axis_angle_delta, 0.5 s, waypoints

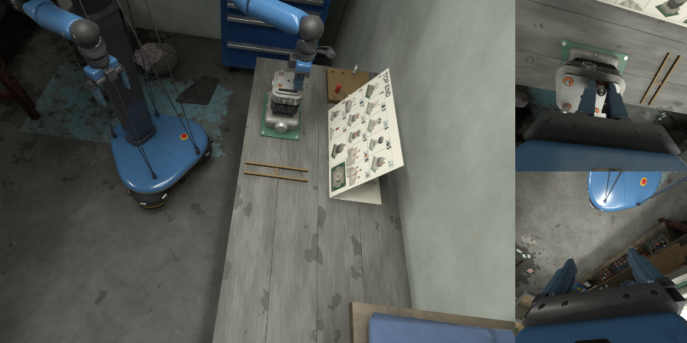R 218 -222 192, 10 0 -99, 0 100 0, 94. L 684 213 212, 0 0 -100, 53 -85 1, 22. Base. Camera 1029 -616 1046, -25 45 -86, 80 59 8

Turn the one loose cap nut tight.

right position: 0.0 0.0 0.0
left position: 0.1 -0.1 0.0; rotation: -0.01 0.01 1.00 66.0
